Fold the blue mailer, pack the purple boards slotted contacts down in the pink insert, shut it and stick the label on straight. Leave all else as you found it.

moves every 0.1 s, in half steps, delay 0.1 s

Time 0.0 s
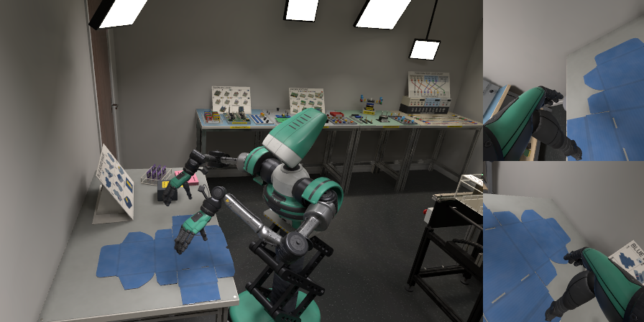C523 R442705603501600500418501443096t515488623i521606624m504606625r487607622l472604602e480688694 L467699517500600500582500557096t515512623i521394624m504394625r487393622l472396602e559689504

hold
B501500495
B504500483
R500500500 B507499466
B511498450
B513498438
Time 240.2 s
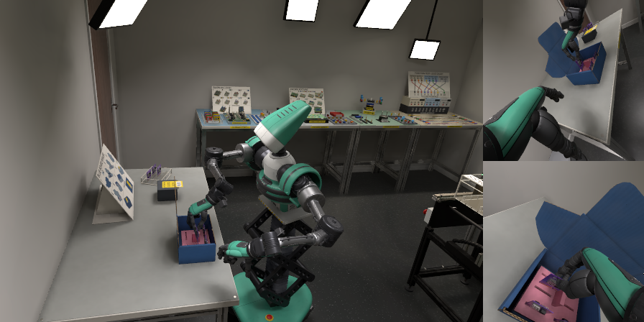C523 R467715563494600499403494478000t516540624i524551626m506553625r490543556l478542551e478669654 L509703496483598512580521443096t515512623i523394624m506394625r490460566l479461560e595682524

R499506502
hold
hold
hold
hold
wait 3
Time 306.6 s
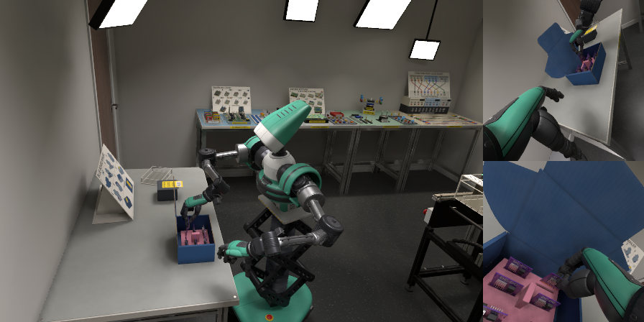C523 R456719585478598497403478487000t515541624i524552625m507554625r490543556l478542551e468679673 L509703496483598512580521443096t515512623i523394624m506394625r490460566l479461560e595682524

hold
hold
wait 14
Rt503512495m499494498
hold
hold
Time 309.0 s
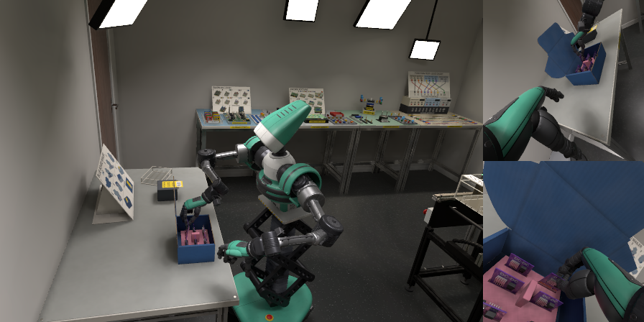C523 R455723586479598494404479484000t515541624i523552625m506553625r490543556l478542551e468681675 L508703496483598512580521443096t515512623i523394624m506394625r490460566l479461560e595682524

R500512500
R501512498
R500512500
R498512501
R494514502
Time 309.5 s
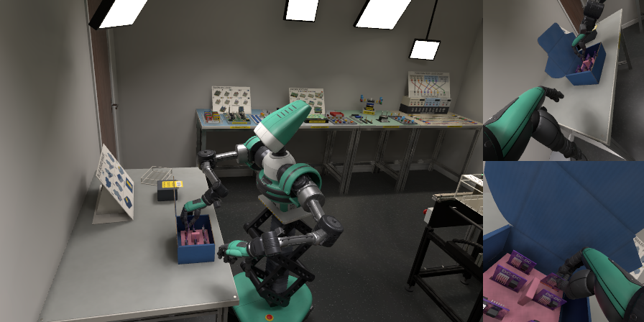C523 R455726585479598494404478484000t515541624i523552625m506553625r490543556l478542551e468682676 L509703496483598512580521443096t515512623i523394624m506394625r490460566l479461560e595682524

R490520501
R487524499
R487532499
R490538501t502513496m500494497
R492540500
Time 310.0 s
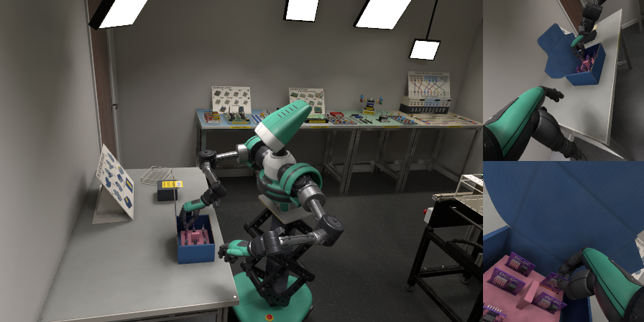C523 R454726585478597493404477484000t514541623i524552625m506554625r490543556l478542551e468683676 L509703496483598512580521443096t515512623i523394624m506394625r490460566l479461560e595682524

R492540502
hold
hold
hold
hold
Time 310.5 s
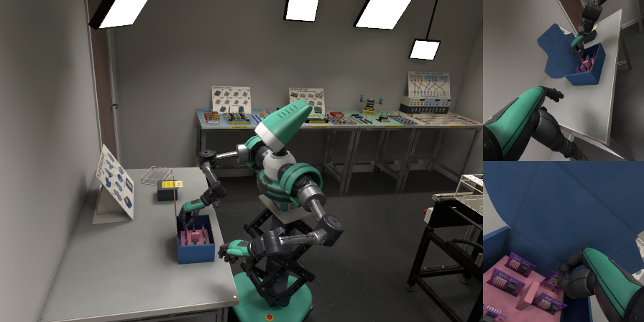C523 R454726585478597493404477484000t515543623i524554626m507557625r490543556l478542551e468683676 L509703496483598512580521443096t515512623i523394624m506394625r490460566l479461560e595682524

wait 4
R503514503e501496498
R512488505e499484498
R509470502
R504458501i498493497m499494497
R503468503
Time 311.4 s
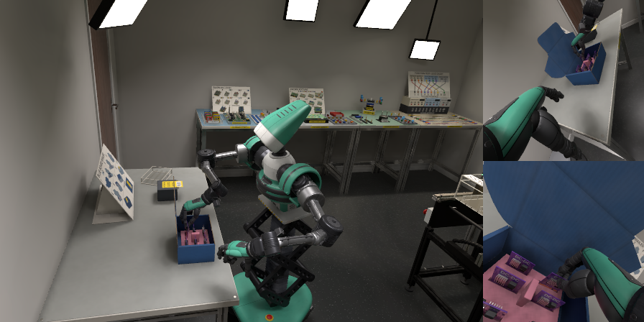C523 R455724585479598494404479484000t515542624i524552625m507554625r490543556l478542551e468681676 L508703496483598512580521443096t515512623i523394624m506394625r490460566l479461560e595682524

R503486503
hold
hold
hold
hold
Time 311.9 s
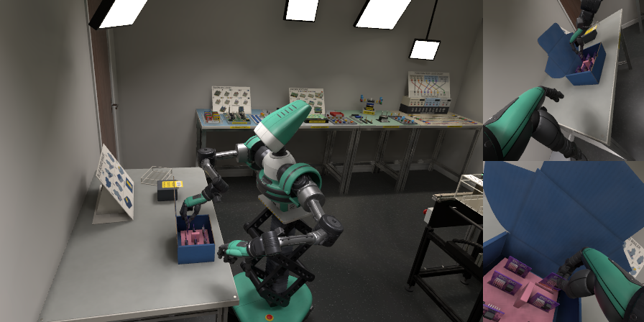C523 R455720586479598494404479484000t515542624i523553625m507554625r490543556l478542551e468679676 L509703496483598512580521443096t515512623i523394624m506394625r490460566l479461560e595682524

hold
hold
Rt501513495i499493498
hold
hold
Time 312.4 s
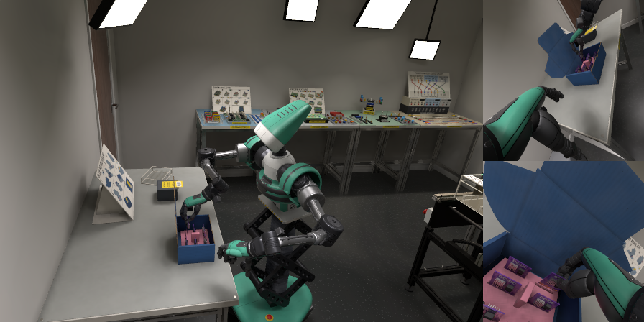C523 R455720586479598494404479484000t515542624i523553626m507555625r490543556l478542551e468679676 L509703496483598512580521443096t515512623i523394624m506394625r490460566l479461560e595682524

hold
hold
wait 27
R494510500502508499500
R489522499502516499500t502514494m499495498
R491524498
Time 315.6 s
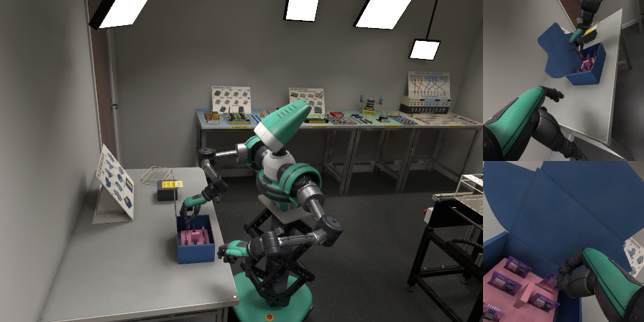C523 R455720586479598495403479486000t515542624i524552626m507555625r490543556l478542551e468679675 L509703496483598512580521443096t515512623i523394624m506394625r490460566l479461560e595682524

R498518499501506502500
R501514502
R501512502
R500512500
R500512500
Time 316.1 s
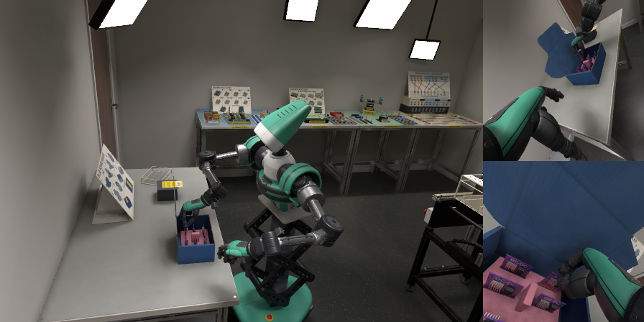C523 R454725586478598497403478492000t515542623i524553626m506555625r490543556l478542551e469682673 L509703496483598512580521443096t515512623i523394624m506394625r490460566l479461560e595682524

R500512500
R498510501
R496510499
R494512500
hold
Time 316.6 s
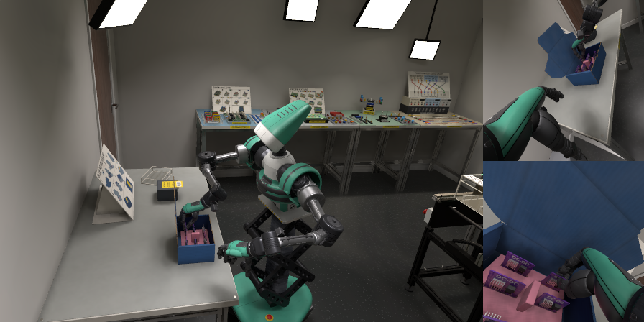C523 R453728585478598497403478492000t515542623i524553626m506555626r490543556l478542551e469683673 L509703496483598512580521443096t515512623i523394624m506394625r490460566l479461560e595682524

Rt501513495m500494497
hold
hold
R500506500
R498514501
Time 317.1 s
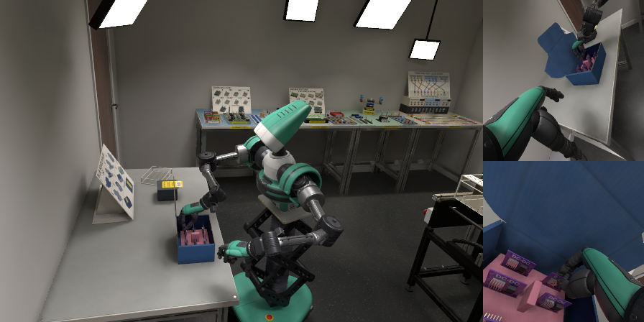C523 R453729585478598497403478492000t515542623i524553626m507555625r490543556l478542551e469684673 L509703496483598512580521443096t515512623i523394624m506394625r490460566l479461560e595682524

hold
R499510502
R498510501
hold
hold
hold
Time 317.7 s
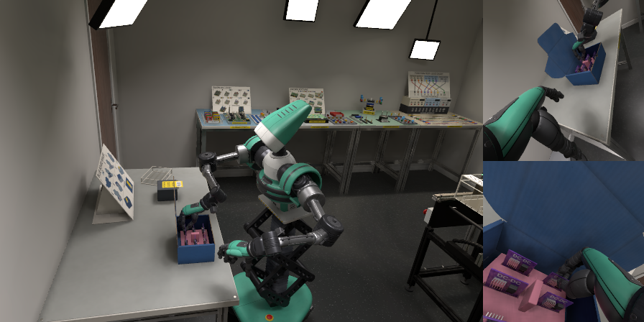C523 R453730585478598496403478492000t514542623i524553626m507555625r490543556l478542551e469685673 L509703496483598512580521443096t515512623i523394624m506394625r490460566l479461560e595682524

hold
hold
hold
hold
hold
hold
hold
hold
hold
hold
Rt502513495i498492496
hold
hold
hold
hold
hold
hold
hold
hold
hold
hold
hold
hold
hold
hold
hold
hold
hold
hold
hold
hold
hold
hold
hold
hold
hold
hold
Rt503513495m499493497
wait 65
Rt504513495m499492496
hold
hold
hold
hold
hold
hold
hold
hold
hold
hold
hold
hold
hold
hold
hold
hold
hold
hold
hold
hold
hold
hold
hold
hold
hold
hold
hold
hold
hold
hold
hold
Rt502509497i498494498m500495498
Rt501502499i500499499m500499499
Rt500499500i500501500m500501500
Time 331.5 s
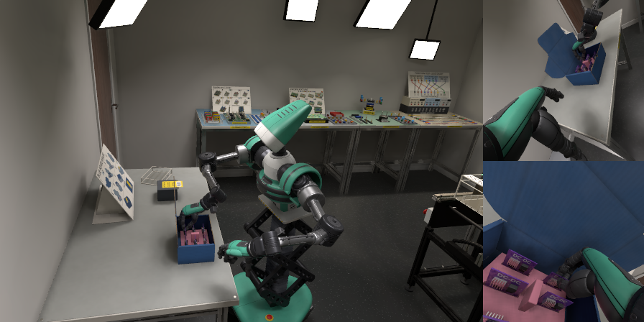C523 R453730585478598497403478492000t515542623i524553625m506555625r490543556l478542551e469685673 L509703496483598512580521443096t515512623i523394624m506394625r490460566l479461560e595682524

Rt500498500i500502500m500502500
Rt500497500i500502500m500502500
Rt500496500i500502500m500503500
Rt500491501i500506500m500506500r500499502l500499501
Rt500489502r500498504l501497503
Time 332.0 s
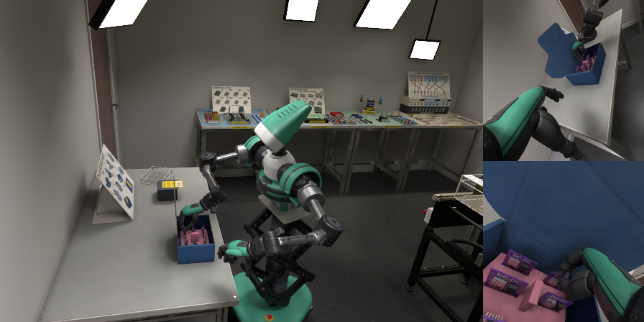C523 R453730585478597497403478492001t515541622i524557626m506558625r490543556l478542551e469685673 L509703496483598512580521443096t515512623i523394624m506394625r490460566l479461560e595682524

Rt501487503m500506501r500499503l500499504
Rt501487503m500505501r500499506l500499503
R498500501t501493502i499500500l500501504 L490496511t500491501i500508501m500504500
R498482501t500501500r500499505l501499504e497484503 L469478547500496500500t500485501i500514501m500510500
R503458505t500500499i500505500m500506500r500500502l501499504 L449464582500490500500t500484501i500515501m500512500
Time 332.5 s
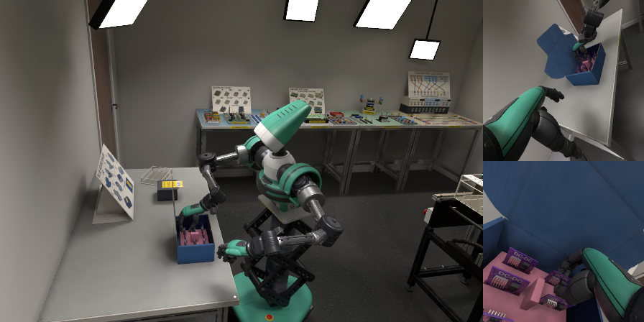C523 R453731585478598497403478492020t515527625i524561626m506564625r490541563l478540556e469685673 L507702497483598512580521443094t515507624i523400625m506396625r490460566l479461560e595682524

R517424516t500496500i500508500m500510500r500500502 L440456601501476502500t500486500i500513500m500512500
R529410530502494499500t500495500m500507500 L436456604501464502500t500486500i500513500m500512500
R523430539508478508500m500501500e486460541 L438456603501460502500t500486500i500512500m500512500
R513462542514462515500m500497500 L436454604499460504500t500486500i500512500m500512500
R506484538520452520500 L434456604499460504500t500489500i500512500m500512500
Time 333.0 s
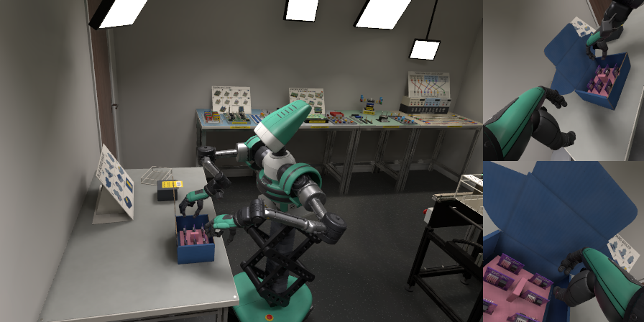C523 R457715591475597498405475482031t515524625i524569626m506572626r490540566l479539559e467677678 L492692522481598507591521465050t515484624i523421625m506416625r490460566l479461560e598679524

R503492534522448519500 L434456604501458504500t500491500i500512500m500512500
R502494531522446521500 L434454602501458504500t500493500i500505500m500512500
R502496532520446522500e496476571 L436454602499458504500t500498500i500504500m500505500
R504496532520446522500 L436454604499460504500t500498500m500505500
R503496534522446521500 L436454604499460504500t501497499i500504499m500502499e368490518
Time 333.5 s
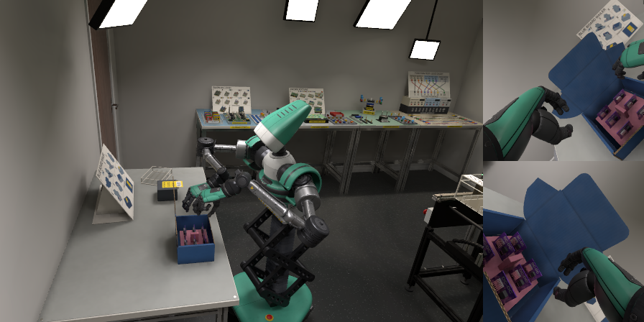C523 R457712601456590499433467433030t515524625i524569626m506569625r490540566l479539559e464670698 L474680550477597499597523502025t515473624i523434625m506431625r490460566l479461560e575684524

R503496534522446519500 L436454604499458504500t500501500i500501500m500501500
R501496535520448520500 L436456604499458502500t500498500i500501500m500501500
R500496533520448522500 L436458604501460502500t501491498i500504499m500505499r500500498l500499498
R500496533520446522500e523482579 L445462591501464502500t500501500i500499500m501500500r501500500l501500500
R501496535522446521500 L469476554499478502500t500502500m500501500r500500501
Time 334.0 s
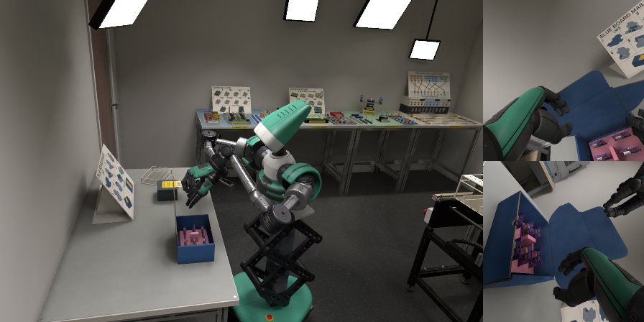C523 R457711609442581491478474406030t515524625i524569626m506569625r490540566l479539559e468666718 L458669575476597491590525536015t516467623i523438625m506436625r490460565l479461559e541675536

R503496534522446521500 L490490517t499505501m500499501r500500501l500500501
R504498532522446521500 L501500498
R502496532522446519500
R499496535522446519500
R498496532519452518500
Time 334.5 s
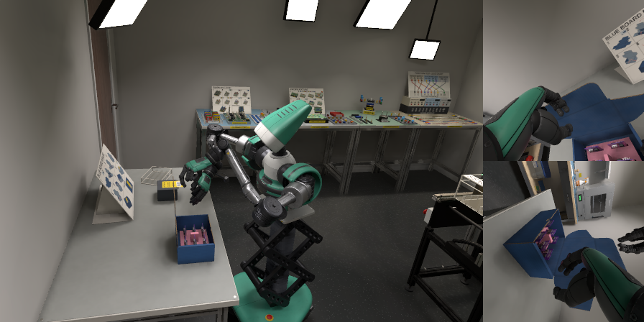C523 R457710616436573478523491403030t515524625i524569626m506569625r490540566l479539559e474663732 L457668577476597489588526539022t515472624i523435625m506435626r490460566l478461560e538674539

R497498519511472511500
hold
hold
hold
hold
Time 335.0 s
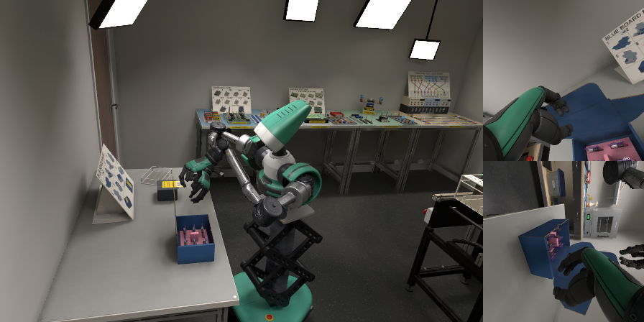C523 R457710619435571472540500408030t515524625i524569626m506569625r490540566l479539559e478661738 L457668577476597490589526538022t515472624i523435625m506435626r490460566l478461560e538674539

hold
B499503499
B497509495
B494518490
B491527486
B488535482
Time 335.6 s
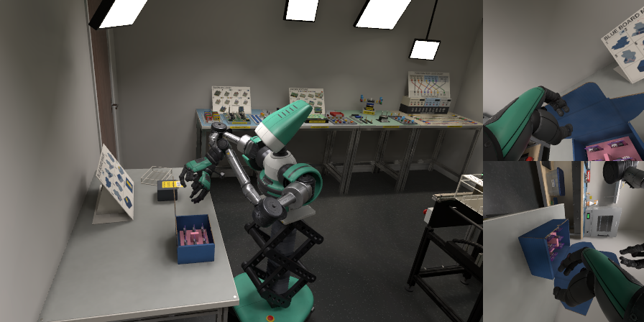C523 R458710619435571473538500408030t515524625i524569626m506569625r490540566l479539559e482661736 L457668577476597490589526537022t515472624i523435625m506435626r490460566l478461560e539674536

B486542478
B484547475
B483551473
B482552472
B482553472
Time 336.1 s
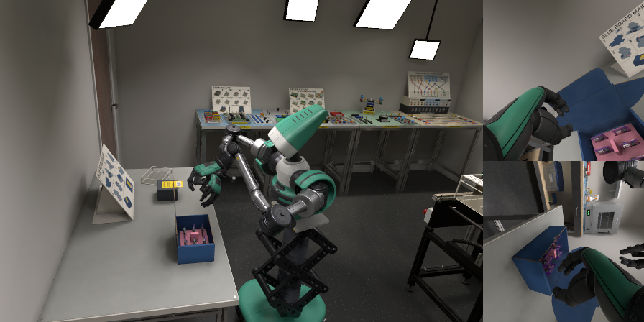C523 R472710611433571478531500405030t515524625i524569626m506569625r490540566l479539559e504661726 L468668569475597492592526530022t515472624i523435625m506435626r490460566l478461560e545674523

B483552473
B484550474
B485545476
B487539480
B489531484
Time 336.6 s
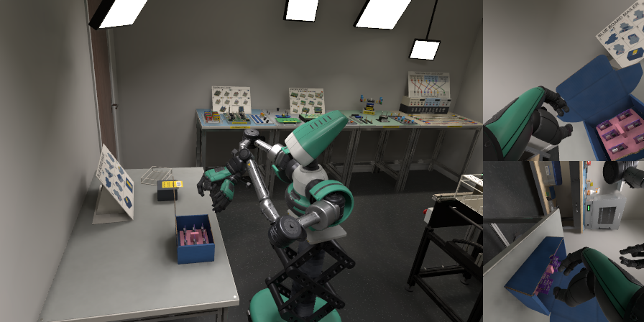C523 R486710600431571485522500402030t515524625i524569626m506569625r490540566l479539559e529661712 L479668558474597494594526521022t515472624i523435625m506435626r490460566l478461560e551674505

B492523488
B495514492
hold
hold
hold
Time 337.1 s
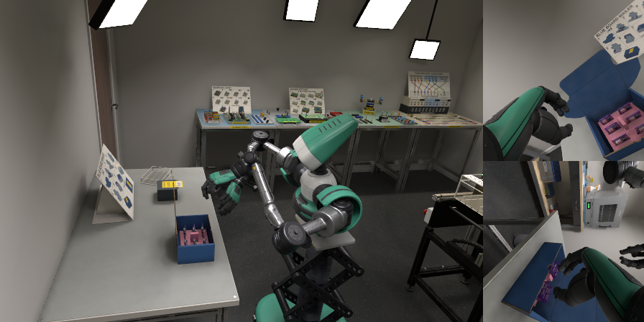C523 R492709595430571487518500402030t515524625i524569626m506569625r490540566l479539559e539661706 L483668554474597495595526518022t515472624i523435625m506435626r490460566l478461560e553674498

hold
hold
hold
hold
hold
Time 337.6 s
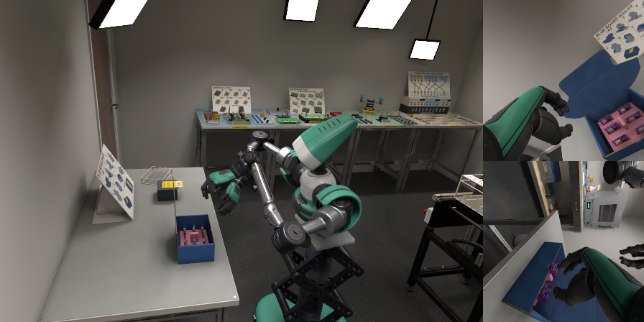C523 R492710595430571487518500402030t515524625i524569626m506569625r490540566l479539559e539661706 L482668554474597495595526518022t515472624i523435625m506435626r490460566l478461560e553674498

R463506531 L458482528499500498500
R427514559500498500500 L417464553501500496500
R405524571 L392456570501500496500
R410532559 L387460565501498496500
R433536530 L384474537499498496500
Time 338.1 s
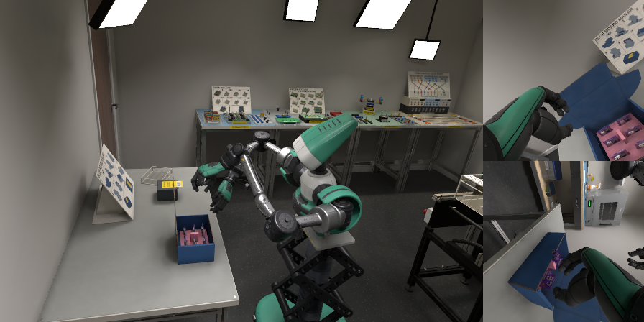C523 R478713606431571486519500402030t515524625i524569626m506569625r490540566l479539559e542664709 L466661564478597496596522518022t515472624i523435625m506435626r490460566l478461560e543665517

R462536504 L386488507
R485524491 L406498490501500502500
L433502489
L463500493
hold
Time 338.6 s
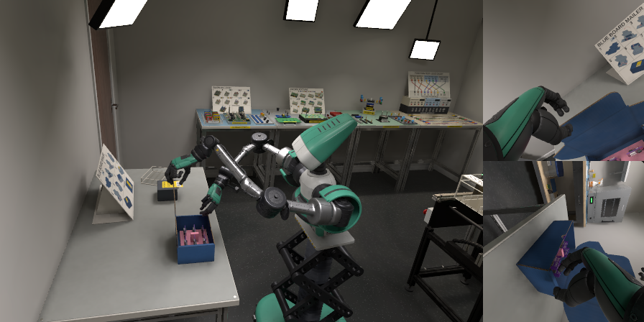C523 R470719607431571487519500402030t515524625i524569626m506569625r490540566l479539559e540665707 L444659566481598496596520519022t515472624i523435625m506435626r490460566l478461560e540658532

hold
hold
hold
hold
hold
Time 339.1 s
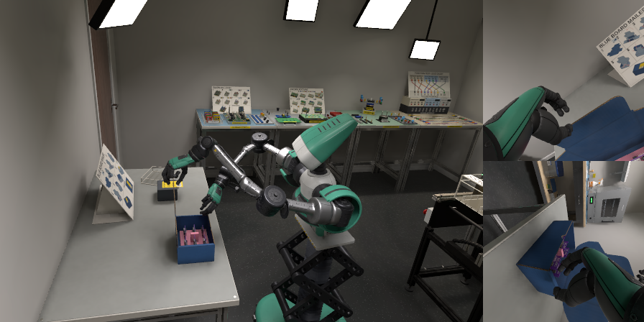C523 R470719607431571487519500402030t515524625i524569626m506569625r490540566l479539559e540665707 L442659565479598496596521519022t515472624i523435625m506435626r490460566l478461560e540658533

hold
hold
R493516496e492498494 L501516498502500491500
R484534494e484502486 L503532497504500484500
R482542494e481506482 L503542497
R484534496t500504500i500496500m500497500 L501540498501500496500t500498500i500502500m500503500
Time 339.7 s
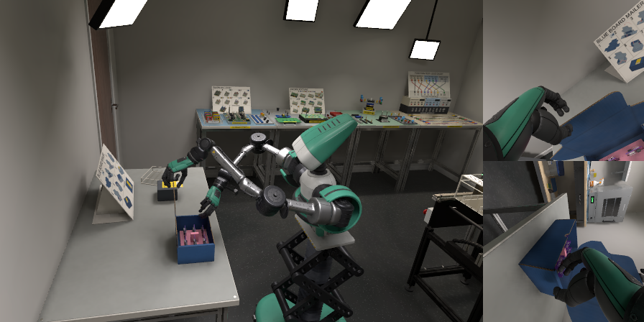C523 R468724607431571487519500402030t515524625i524569626m506569625r490540566l479539559e538665706 L443664565486599497597515519022t515472624i523435625m506435626r490460566l478461560e539659534

R493522498t500506500i500494500m500495500 L502526499t500495500i500504500m500505500
Ri500494500m500495500 L502508499i500504500m500506500
Rt500505500i500494500m500495500 Lt500496500i500505500m500506500
Rt500505500i500494500m500495500 Lt500497500i500505500m500506500
Rt500505500i500494500m500494500 Lt500497500i500505500m500506499
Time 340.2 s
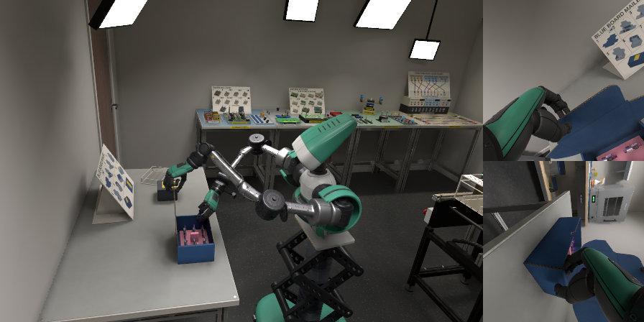C523 R467727606431571487519500402016t515531625i524562626m506563626r490540566l479539559e536666704 L443668565486599497597514519011t515467624i524440625m506442626r490460566l478461560e539662532

Rt500505500i500494500m500494500 L500500500t500496500i500505500m500506499
Rt500505500i500498500m500494500 Lt500496500i500505500m500505500
Rt500505499m500497499 Lt500496500i500505500
Rt500508497i499494498m500496498 Lt501494499i499503499m500503499
Rt502522491i497486495m499489494r500500497l500500498 Lt502480492i498508496m499509494r500500498l501500498
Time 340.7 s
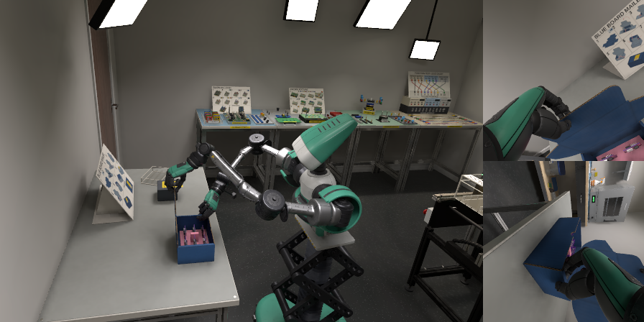C523 R467727606431571487519500402007t515536625i524558626m506558626r490540566l479539559e536666704 L443668565486599497597514519001t515463625i524447626m506448626r490460566l478461560e539662532

Rt504534483i496479491m499483490 Lt504468483i497514492m498515489r500500497
Rt505536480i495479490m499481489l501500497 L502500501499500502500t505465480i496516491m498517488r500500497l501500497e502496491
Rt505537480i494479490r500500497l501501497 L515500502496500516500t505466481i495517492m498519489r500500497
Ri490481491m496483491 L528502505496500530500i493516493r500500497l501500498
R500500500500498500500r500500497l500500498 L533506506493500537500r500500497l500500498
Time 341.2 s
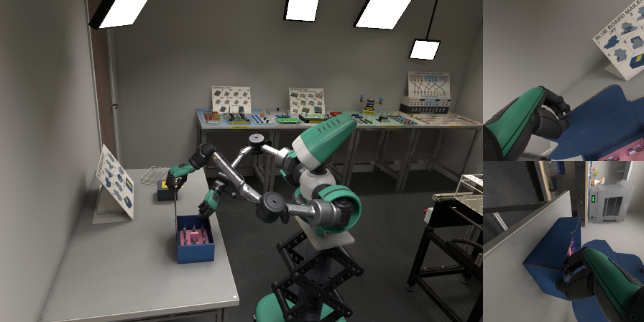C523 R467727606431571487519500402003t515537624i525556626m504556625r490540562l479540556e536666704 L444668565480598495596521519000t516460623i526449624m506449625r490460562l479461556e539663529

Ri495479490r500500497l500500498 L530510504493500537500i494516492m498519488r500500497l500500498
L528514503493500537500
Rr499501497l500501498 L528516503493500537500t505467482i495517491r500499497l500499498
L526520504491500537500
L524524504491500537500
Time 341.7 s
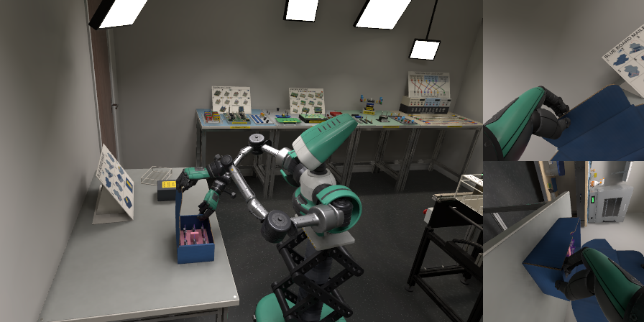C523 R466727606431570486520500402003t517537624i527555626m510555625r490541558l479540553e536666704 L451669567448585490583553517000t516459623i525448625m507448625r490459558l479460553e544674514

Rr500501499l500501499 L521526503493500537500i494518491m497520487r499499499l500499498
L519530503493500537500e521534470
L517532502492500533500t504469483m497521486r500499499
Rm495483490r500501499 L515534502493500529500
L513534501495500526500
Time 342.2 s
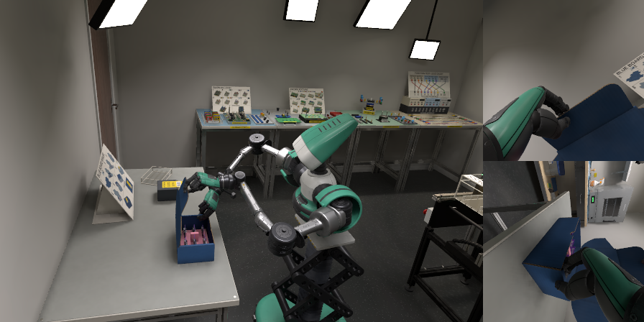C523 R466727606430570486519499402003t517537624i527555626m509555625r490542557l478541551e536666704 L457671568422560485559580512000t516458622i525447625m507447626r490458556l478459551e549683505

L511538501495500526500t504470484i494520490m497522486r499499499l500499500
Rt505538479l500500499 L515548502494498531500
L517556502492498533500t503477489i496515493m498517490r500499500
L513558503495500522500t501492497i500506498m499506497r501500500l500501500e512532497
L507554504498500507500t501500499i501498500m500499500r501501500e506520500
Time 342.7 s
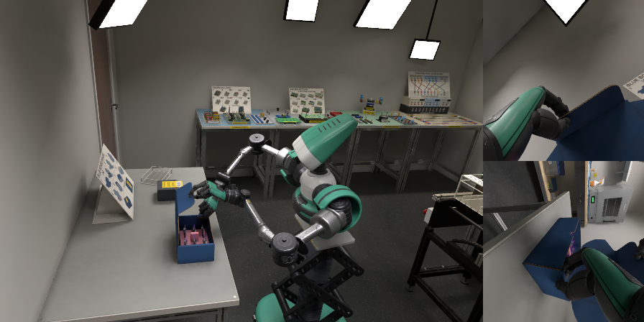C523 R467727606431571486520499402003t517537624i527555626m507556625r490543556l478541551e536666704 L462679569409538482538592507000t515459623i524448625m506448625r490457556l478458551e552691503

L505550505500500492500t500500499i500497500m501498500r500501500e503514503
L503548503502500483500t501498499i501499500e503512503
L498546501505500480500t501499499i501500500e502510501
L496546501505500478500t500502500i501496500m500497500e501508504
L492546500503500479500t500509500i501489500m500490499r500502503l500500503
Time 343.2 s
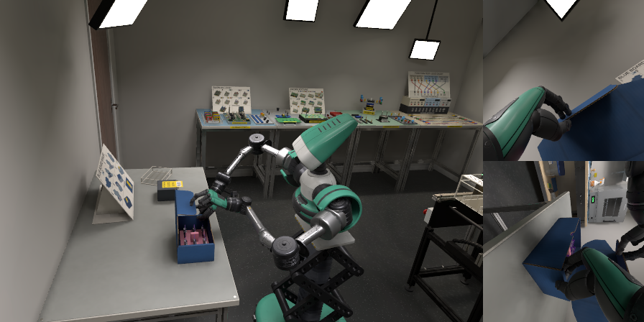C523 R467727606431571486520500402003t517537624i527555626m507556625r490543556l478541551e536666704 L463690569413546483545589509007t516465624i526444626m507442626r490458556l478459551e554694503

L487540499503500479500t500514500i499484499m499485498r500501506l501501503
Rt506538479i491479489 L483538498505500478500t500515500i498486499m499487498r500501505l501502506
L483534498505500478500t500506501i498493500m498491499l501501503
L481530497504498482500i498498500m499497499r500500502l500500503
L480526495501498487500t500497500i498501500m499501500r500500502l500500502
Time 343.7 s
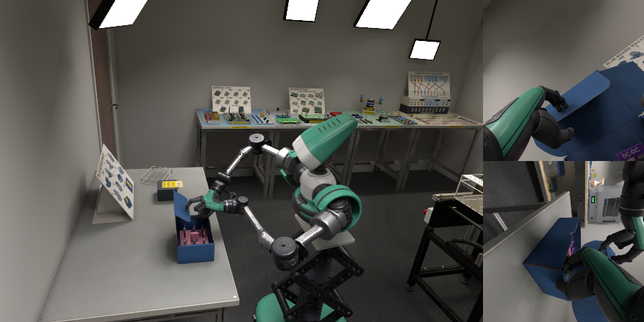C523 R467727606431571486520500402003t517537624i526555626m507556625r490543556l478541551e536665704 L461699569422561485560579512040t515479624i524425625m506424624r490460562l478461556e554696504

L478522494i499504500m500505501r500500502
L476518494i499505500m501506501r500500502l500500502
L476514494i500505500r500500502e495496505
L480510495i500505500r500500502l501500501
L504504499
